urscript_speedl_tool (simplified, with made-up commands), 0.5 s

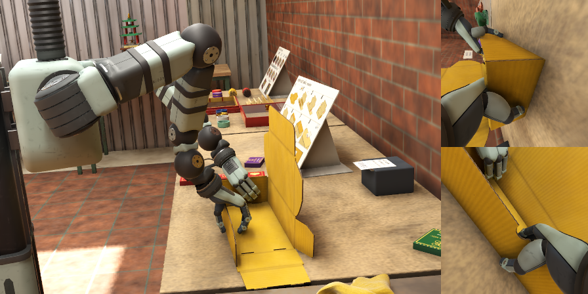R -9 522 1235, -2 100 0, 98 2 20, 30, tips 13 17 104, 16 63 105, 3 56 105, -10 52 102. L 47 513 1423, 56 82 13, -16 -4 99, 6, tips 10 -29 103, 17 -46 103, 4 -48 103, -10 -47 101. Base. Camera 537, -2 25 97, 100 7 0

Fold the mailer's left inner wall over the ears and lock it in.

right: speedl(in_tool([-0.001, 0.000, 0.000, 0.00, 0.00, 0.00]), a=5)
right: rq_move(170)
right: set_thumb([0.000, 0.000, 0.000])
right: set_index([0.000, 0.000, 0.000])
right: set_middle([0.000, 0.000, 0.000])
right: set_ring([0.000, 0.000, 0.000])
left: speedl(in_tool([0.000, -0.001, 0.001, 0.00, 0.00, 0.00]), a=5)
left: rq_move(255)
left: set_thumb([-0.001, 0.013, 0.006])
left: set_index([0.000, -0.007, 0.003])
left: set_middle([0.000, -0.003, 0.001])
left: set_ring([0.000, -0.003, 0.000])
set_base([0.000, 0.000, 0.000])
